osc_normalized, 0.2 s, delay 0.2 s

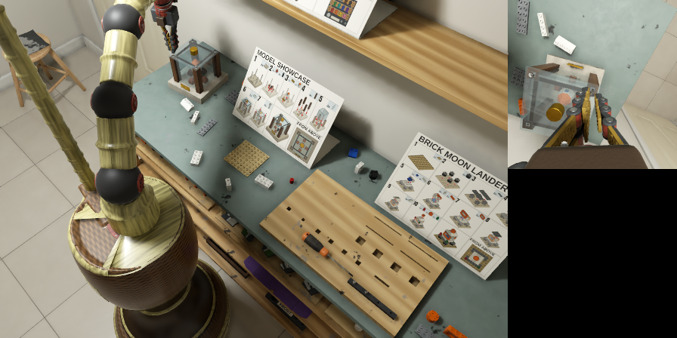R 525 570 212, 1 0 -100, -57 82 0, 8. Base. Camera -65 -753 1298, 35 47 -81, 79 -61 -1

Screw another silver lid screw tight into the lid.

[0.002, 0.010, -0.044, 0.000, 0.017, 0.028, 1.00, 0.000, 0.000, 0.000]
